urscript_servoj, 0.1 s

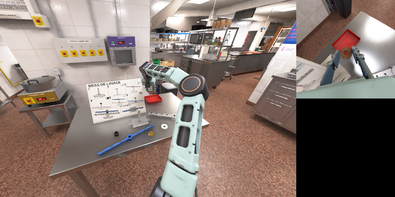R joints 62 50 72 74 -76 66 -124, 656 -347 163, 40 -41 -82, -71 -71 1, 44. Torso joints 241. Base. Camera -3 88 551, 73 -45 -51, -52 -85 0
servoj([1.0781, 0.8800, 1.2596, 1.2894, -1.3253, 1.1559, -2.1594])
rq_move(173)
set_torso([0.241])
set_base([0.000, 0.000, 0.0000])

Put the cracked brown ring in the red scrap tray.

servoj([0.9900, 0.9750, 1.2182, 1.0786, -1.3591, 1.1596, -2.2729])
rq_move(190)
